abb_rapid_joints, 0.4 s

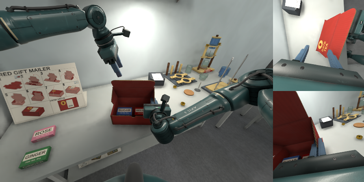R joints 94 26 -124 125 2 -96 121, 502 -96 121, 97 -3 -23, -3 -100 -1, 2. L joints 117 25 -102 77 116 -76 -40, 554 71 272, 19 -28 -94, -98 -4 -18, 62. Torso joints 289. Base. Camera 116 -1 472, 80 -1 -60, -2 -100 0
T_ROB_R: MoveAbsJ [94.3,26.1,-123.8,125.2,1.8,-95.6,121.1], vmax, fine, tool0;
T_ROB_R: g_MoveTo 2.2;
T_ROB_L: MoveAbsJ [116.9,25.3,-102.3,76.6,115.7,-76.1,-39.8], vmax, fine, tool0;
T_ROB_L: g_MoveTo 62.3;
Set_torso [289.5];
Set_base [0.0,0.0,0.0];

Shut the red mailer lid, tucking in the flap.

T_ROB_R: MoveAbsJ [94.2,26.4,-123.6,125.0,2.5,-95.0,121.2], vmax, fine, tool0;
T_ROB_R: g_MoveTo 0.0;
T_ROB_L: MoveAbsJ [116.3,19.9,-102.7,78.6,115.6,-79.1,-34.6], vmax, fine, tool0;
T_ROB_L: g_MoveTo 73.8;
Set_base [0.1,-0.2,0.0];
